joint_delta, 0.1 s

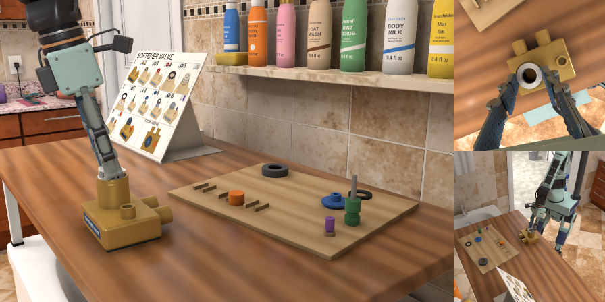R joints -48 14 -39 126 -1 32 46, 447 45 117, 21 -13 -97, -57 -82 -1, 42. Torso joints 341. Base. Camera -39 -463 302, 83 49 -25, 50 -86 -2

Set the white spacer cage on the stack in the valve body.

R495491496499492511504494 B500500500
